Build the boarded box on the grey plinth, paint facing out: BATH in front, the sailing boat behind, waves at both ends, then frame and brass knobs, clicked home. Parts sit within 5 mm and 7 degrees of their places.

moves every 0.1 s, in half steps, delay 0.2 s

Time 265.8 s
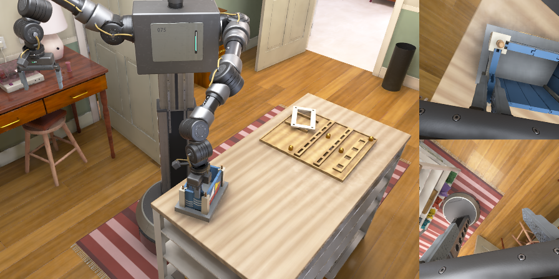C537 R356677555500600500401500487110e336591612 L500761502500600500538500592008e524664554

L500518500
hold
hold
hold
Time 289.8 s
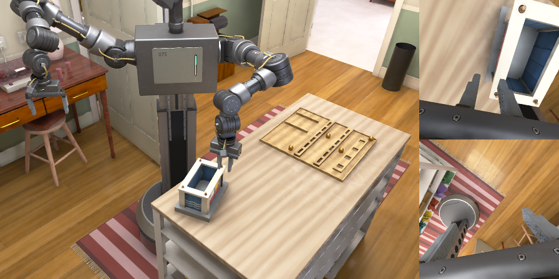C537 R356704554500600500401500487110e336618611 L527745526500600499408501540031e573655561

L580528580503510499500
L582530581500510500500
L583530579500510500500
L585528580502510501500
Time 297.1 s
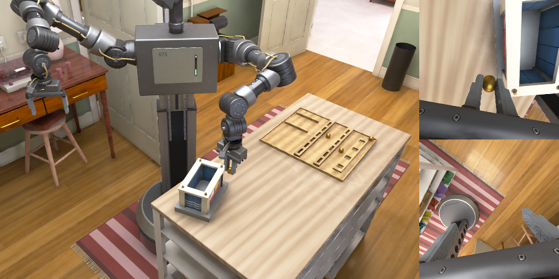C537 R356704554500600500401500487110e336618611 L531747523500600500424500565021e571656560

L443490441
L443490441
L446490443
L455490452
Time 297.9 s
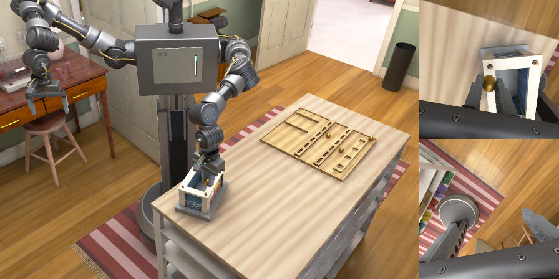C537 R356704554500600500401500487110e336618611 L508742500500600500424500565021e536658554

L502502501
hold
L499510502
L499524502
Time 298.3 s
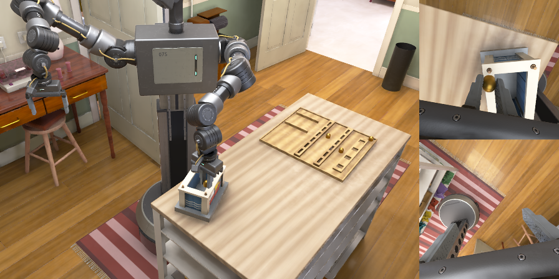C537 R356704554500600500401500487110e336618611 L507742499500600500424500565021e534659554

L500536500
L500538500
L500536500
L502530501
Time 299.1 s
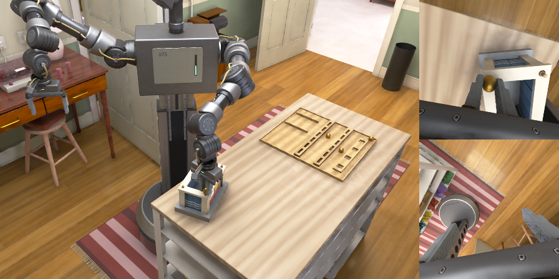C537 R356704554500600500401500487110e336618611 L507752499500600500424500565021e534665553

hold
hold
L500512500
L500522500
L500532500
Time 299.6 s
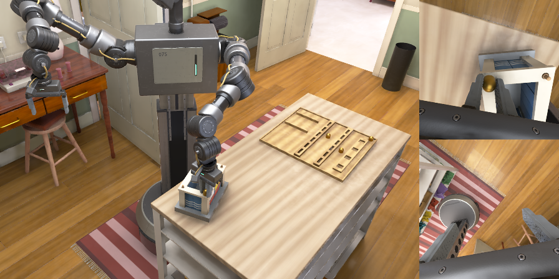C537 R356704554500600500401500487110e336618611 L507754499500600500424500565021e534666553

L501542498
L501544498
hold
hold
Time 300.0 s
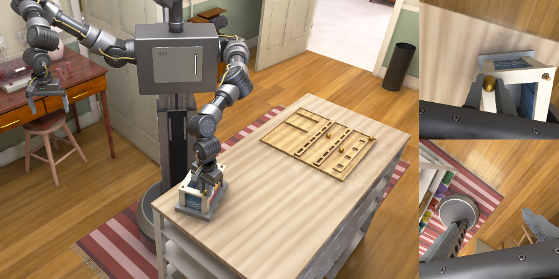C537 R356704556500600499401500487110e336618611 L507754499500600499424501565021e533667552

L503524499
L502508501504502500521
L502504501
hold
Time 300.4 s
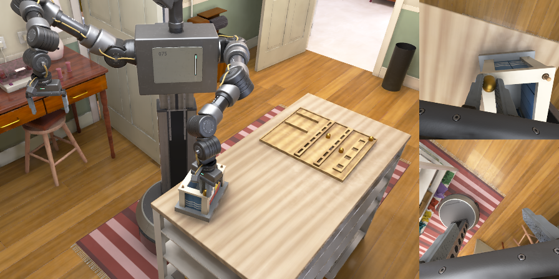C537 R356704555500600500401500487110e336618611 L507754499500600499424501565021e533667553

hold
L499500502
hold
L501498498
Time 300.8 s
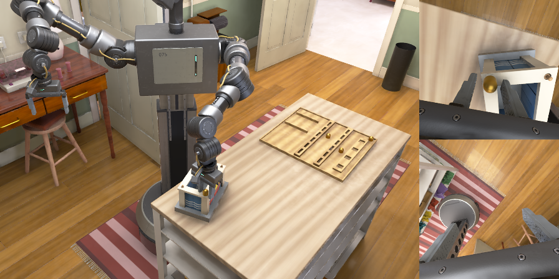C537 R356704554500600500401500487110e336618611 L507754499500600501425500566042e533667553

L501482498
L504462502
L519450512
L540450528500498500500
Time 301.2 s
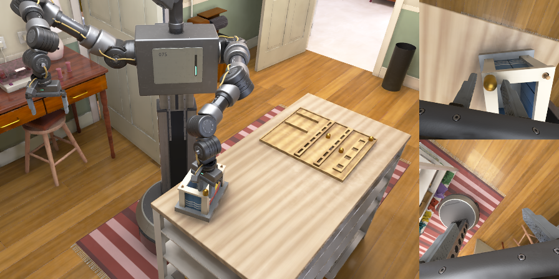C537 R356704554500600500401500487110e336618611 L507752499500600500425500566042e533666553

L566466541500494500500
L587488554500492500500
L598508562500486500500
L600516563500480500500
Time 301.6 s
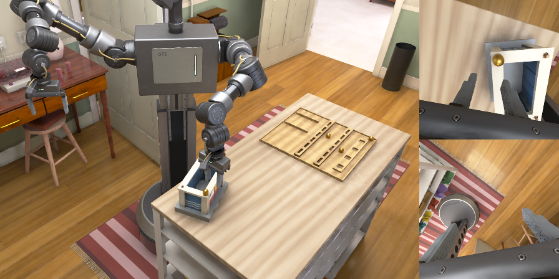C537 R356704554500600500401500487110e336618611 L516743505500600500423500564042e545657554

L597520564502474501500
L596520563502470501500e608502543
L596520562502468501500
L596520562500468500500
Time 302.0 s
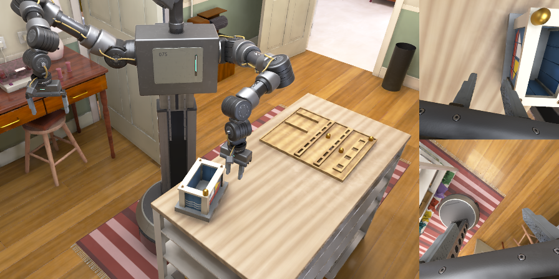C537 R356704554500600500401500487110e336618611 L536746517500600500414500552042e571657560

L598522562500468500500
L598520562500468500500
L598520562502468501500
L596520563502470501500
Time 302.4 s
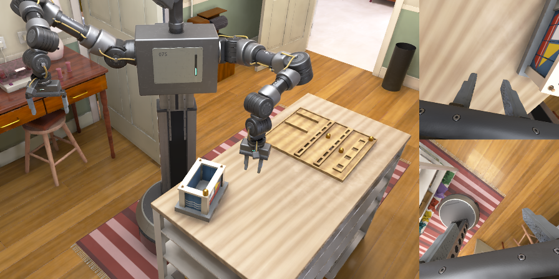C537 R356704554500600500401500487110e336618611 L556750530500600499405500531042e591659571

L596520563501470498500
L598520562501468498500e569508579
L598520562500468500500e563506582
L596520562500468500500e559512585
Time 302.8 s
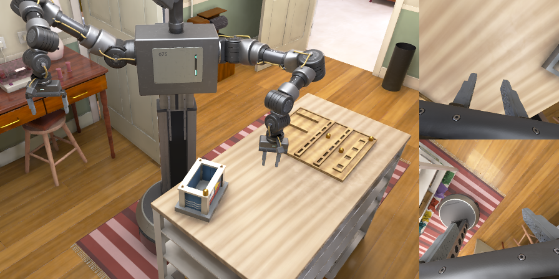C537 R356704554500600500401500487110e336618611 L573753541500600500401500513042e608662585

L596520562500468500500e551518583
L598522562500468500500
L598522562500468500500
L596520562501468498500
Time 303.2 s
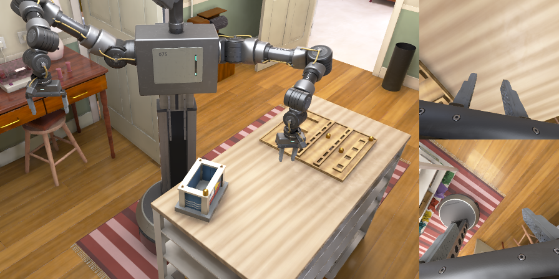C537 R356704554500600500401500487110e336618611 L595757555500600500401500487042e620665602

L596520562501468498500
L596520562500468500500
L598520562500468500500
L596520562500470500500
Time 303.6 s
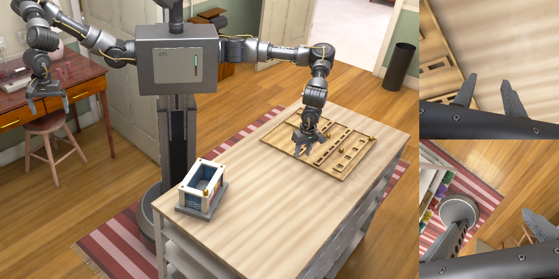C537 R356704554500600500401500487110e336618611 L615760567500600500406500466042e628669619

L596520562501470498500
L596520562501468498500
L596520562500468500500
L596520562500470500500
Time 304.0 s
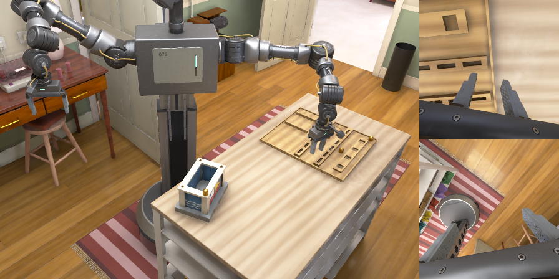C537 R356704554500600500401500487110e336618611 L634764579500600500416500446042e631674634

L598520562501472498500
L596520562501476498500
L593520560500482500500
L589518555498488499500
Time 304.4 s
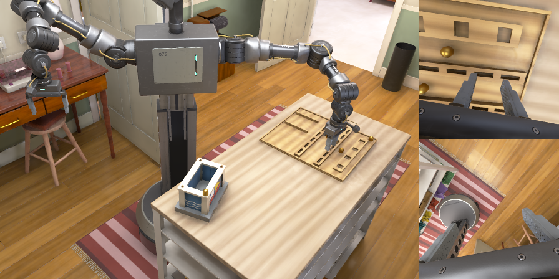C537 R356704554500600500401500487110e336618611 L651767590499600500427500432042e632677643

L568514542499492497500
L548510529
L524506515
hold
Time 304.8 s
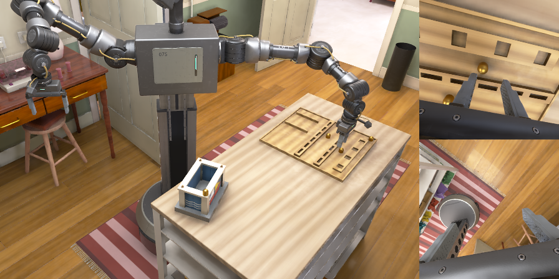C537 R356704554500600500401500487110e336618611 L670771602500600500435499424042e632678644

L500502500
hold
hold
L500516500
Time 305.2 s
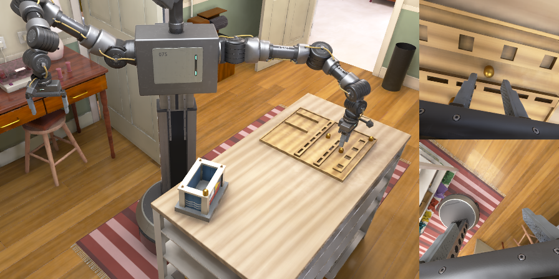C537 R356704554500600500401500487110e336618611 L672771603500600500435500424042e632678644

L500530500
L499546502502500501500
L498552499
L500548500
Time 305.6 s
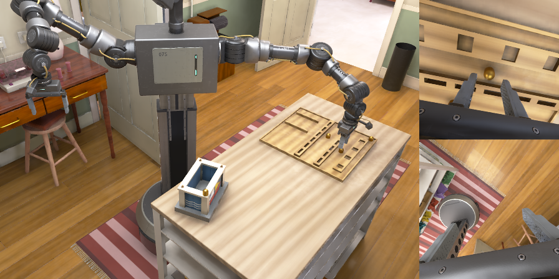C537 R356704554500600500401500487110e336618611 L672775603500600500435500424042e632679643

L500536500
L499520502
hold
hold
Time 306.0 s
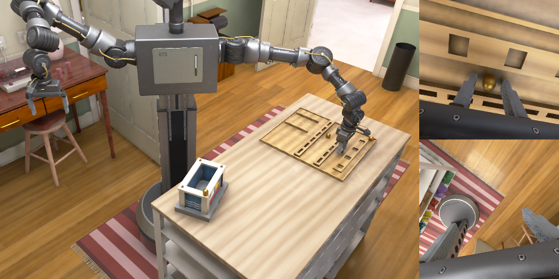C537 R356704554500600500401500487110e336618611 L671783603500600501435500424042e632681639

L500502500500500500460
L500502500500500500460
L500502500500500500460
L500502500500500500472
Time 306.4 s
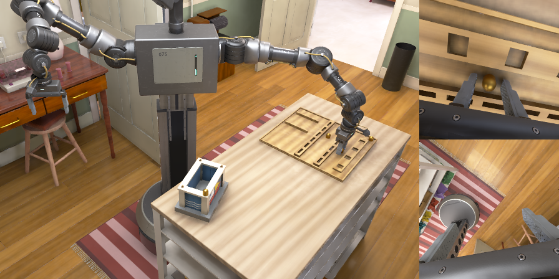C537 R356704554500600500401500487110e336618611 L671783604500600500435500424035e632682639

hold
hold
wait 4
L500480500
L497458496
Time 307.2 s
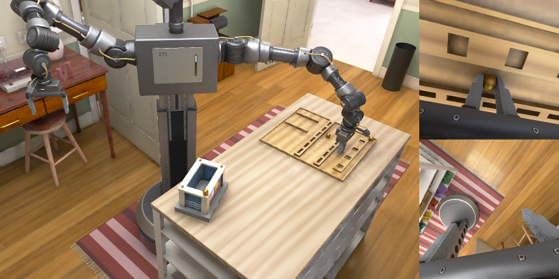C537 R356704554500600500401500487110e336618611 L671783604500600500435500424021e632682639

L480442490
L460438481
L442448472
L434464466
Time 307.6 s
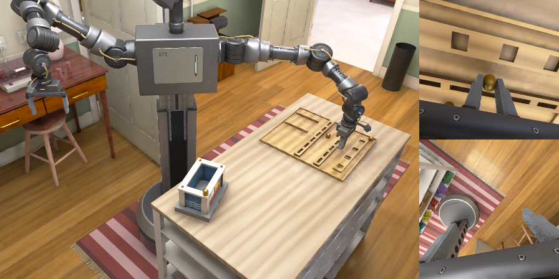C537 R356704554500600500401500487110e336618611 L669775602500600500435500424021e632679642

L429478463
L428486460
L427490462
L427492462
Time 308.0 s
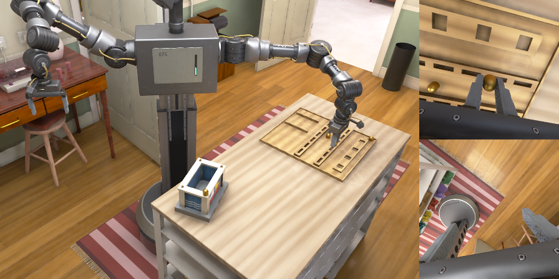C537 R356704554500600500401500487110e336618611 L656767596500600500435501424021e632678647

L425492463
L426490461
L426490461
L426492461
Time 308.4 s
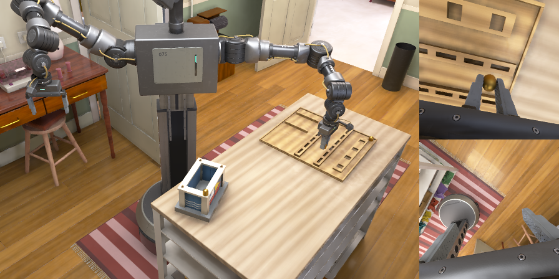C537 R356704554500600500401500487110e336618611 L641765588500600500435501424021e632677644

L426492464e498488465
L426492464e496486460
L426490461e496484455
L425492463
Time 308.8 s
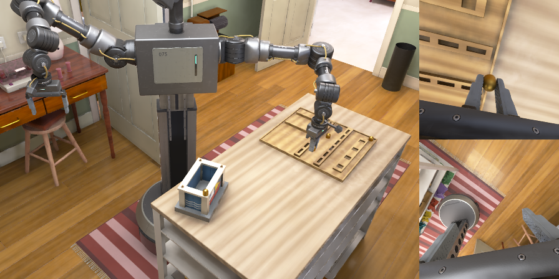C537 R356704554500600500401500487110e336618611 L627763580500600500435500424021e632676638

L427490462
L427492462
L427492462
L425492463e480478435
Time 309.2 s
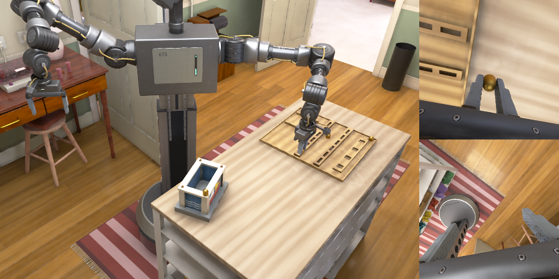C537 R356704554500600500401500487110e336618611 L612761573500600500435500424021e630673628

L425490463e478476434
L427490462e475478435
L427492462e470480432
L427490462e467470433
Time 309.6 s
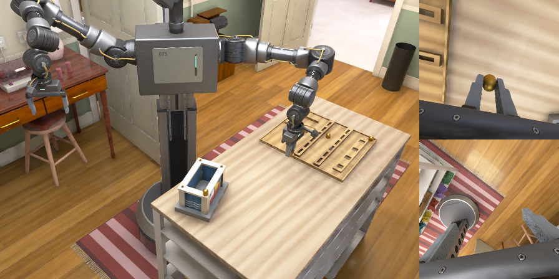C537 R356704554500600500401500487110e336618611 L597759565500600500435500424021e627670615

L427490462e460472430
L426490464e460480434
L426490464e460486438
L427492462e457486439
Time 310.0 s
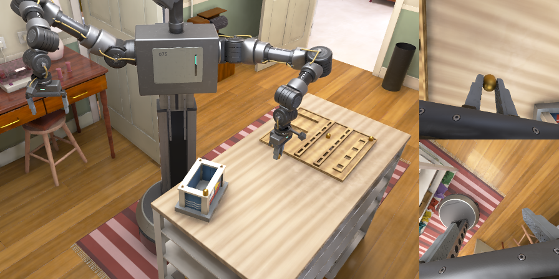C537 R356704554500600500401500487110e336618611 L582756558500600501435500424021e620666601

L427492462
L426490461
L425492463
L426492464e441478444
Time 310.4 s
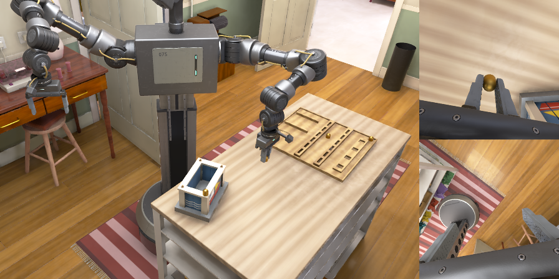C537 R356704554500600500401500487110e336618611 L567754550500600500435500424021e611663588

L427490462e436470446
L426490461e434470450
L427490462
L426492464
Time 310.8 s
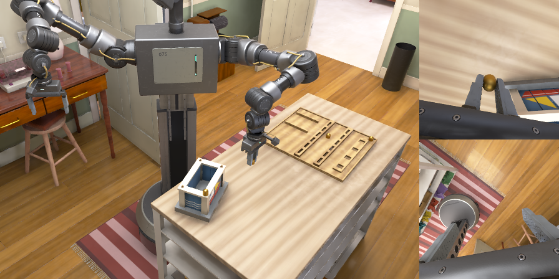C537 R356704554500600500401500487110e336618611 L552752542500600501435500424021e599660576

L427490462
L429492463
L427492462
L426490464
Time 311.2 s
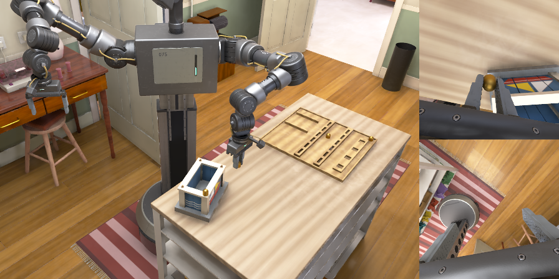C537 R356704554500600500401500487110e336618611 L538750535500600501435500424021e585657567

L426490464
L427490462
L427492462
L427492462e421490479
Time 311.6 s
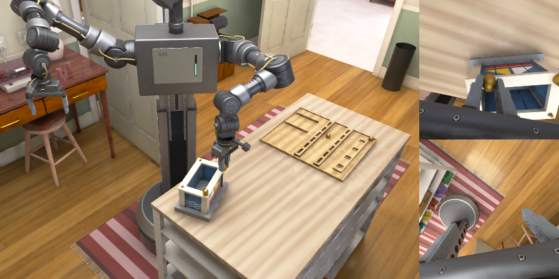C537 R356704554500600500401500487110e336618611 L525748528500600501435500424021e571657560

L426492464
L427490462
L427490462
L427490462
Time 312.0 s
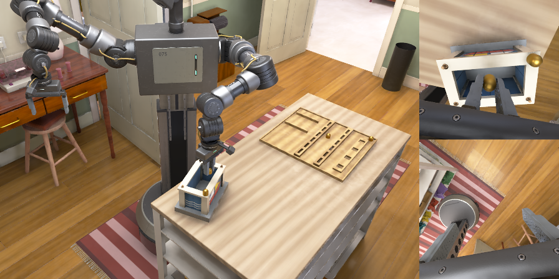C537 R356704554500600500401500487110e336618611 L508746520500600501435501424021e555656556

L426492464
L428492465
L440494469
L454494476
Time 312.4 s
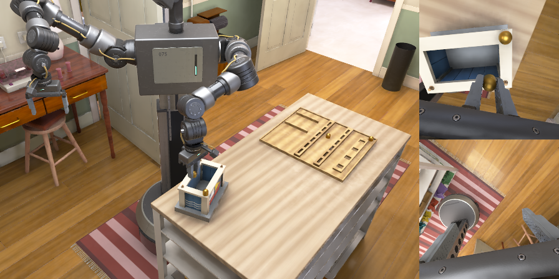C537 R356704554500600500401500487110e336618611 L493744512500600501435501424021e537657554

L475498487
hold
hold
hold
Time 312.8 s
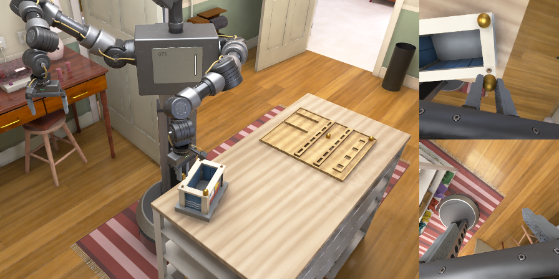C537 R356704554500600500401500487110e336618611 L485742508500600500435500424021e523658555

hold
L499516502
L498532504
L501540503
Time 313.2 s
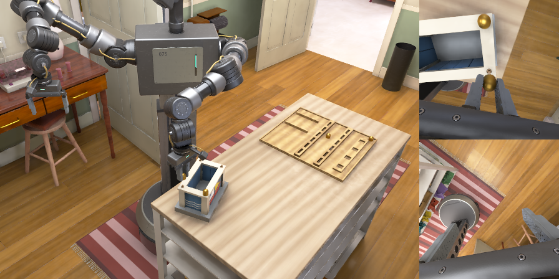C537 R356704554500600500401500487110e336618611 L485743508500600500435500424021e523658555

L502538501
L500534500
L500528500
L500524500
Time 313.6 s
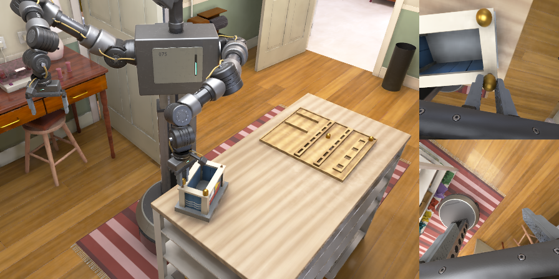C537 R356704554500600500401500487110e336618611 L485749509500600501435500424021e523663554

L500520500
L500514500
hold
hold
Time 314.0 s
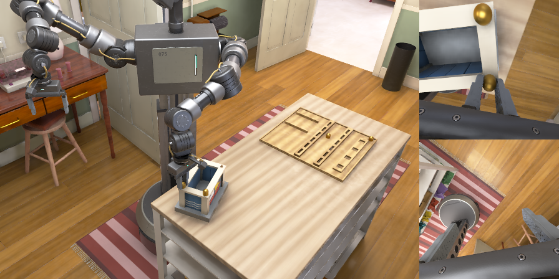C537 R356704554500600500401500487110e336618611 L485754508500600500435500424021e523666554

L502512501
L500518500
L500520500
hold
hold
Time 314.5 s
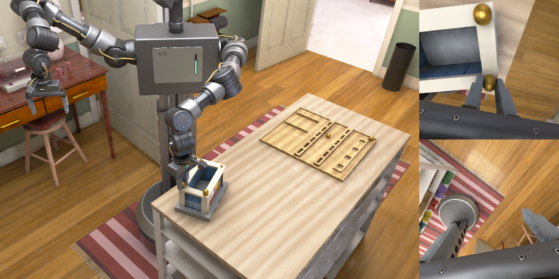C537 R356704555500600500401500487110e335618611 L485754508500600500435500424021e523667554

L500512500
L502504501500502500521
hold
L500502500500500500500
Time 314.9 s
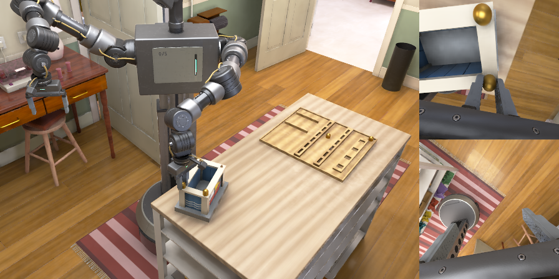C537 R356704555500600500401500487110e335618611 L485754508500600500435500424021e523667554

L500500500
hold
hold
L500498500
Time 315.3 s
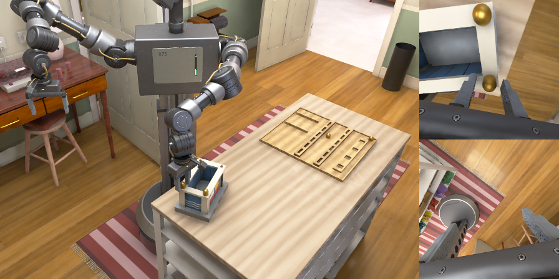C537 R356704554500600500401500487110e336618611 L485754508500600500434500424042e523666554

L502482501
L505462503
L520448513
L540448528e563444504
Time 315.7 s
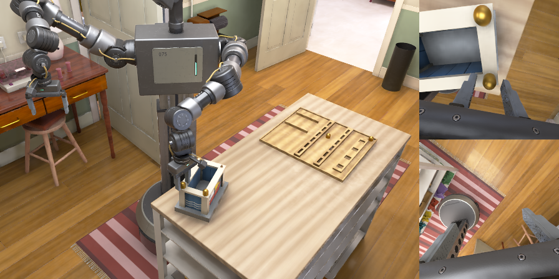C537 R356704554500600500401500487110e336618611 L485753508500600500434500424042e523665554

L569466545e594438506
L589488558e617456509
L599504565e626474514
L601514566
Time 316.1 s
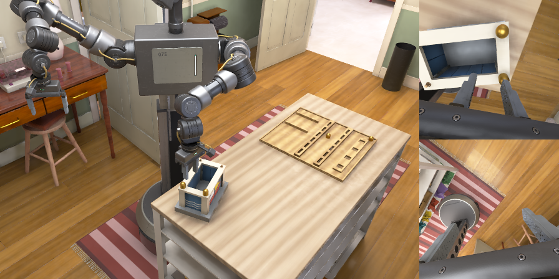C537 R356704554500600500401500487110e336618611 L495743515500600500434500425042e535655554

L601518566502498501500
L599518565
L599518565
L599518565
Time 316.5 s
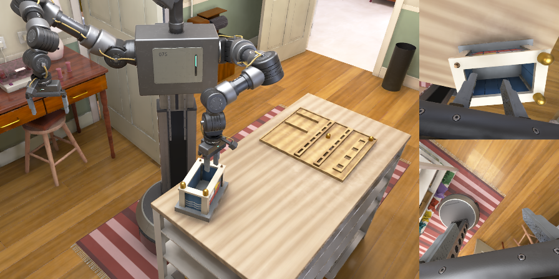C537 R356704554500600500401500487110e336618611 L515745528500600500435499424042e560653558

L599520565501498498500e598500546
L599520565e593502551
L599518565e596506559
L599518565e593510564
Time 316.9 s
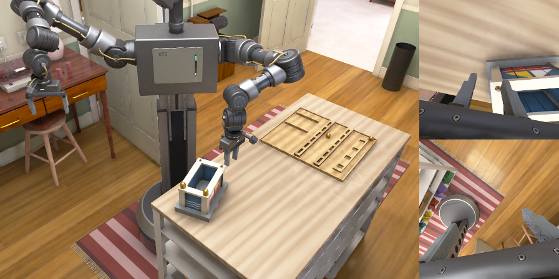C537 R356704554500600500401500487110e336618611 L532748539500600500436500424042e581654566

L599518565e589508571
L597518564500498500500e587512579
L599518565e587524588
L599518565
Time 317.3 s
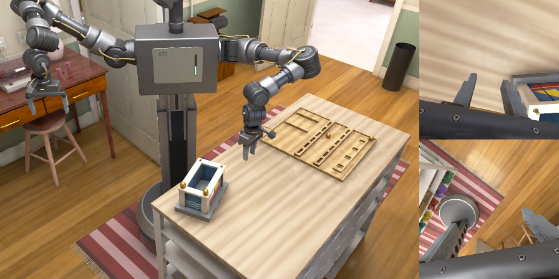C537 R356704554500600500401500487110e335618611 L552751552500600500436500423042e600656578

L599518565
L597518564
L597518564500498500500
L599520565
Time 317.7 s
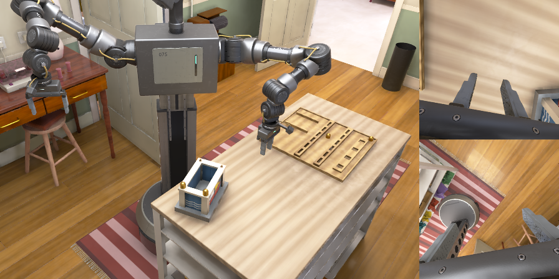C537 R356704554500600500401500487110e336618611 L574755567500600500437500423042e617661597

L599520565501498498500e544524615
L599518565
L597518564
L597518564500498500500
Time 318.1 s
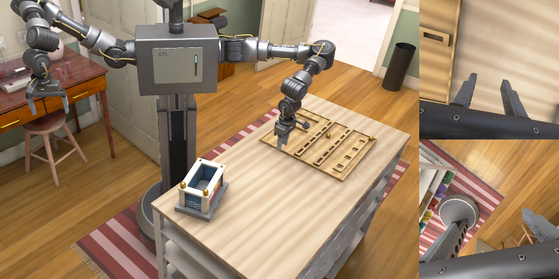C537 R356704554500600500401500487110e336618611 L594758580500600500437500422042e628667621

L597518564
L597518564
L596518562
L589516558
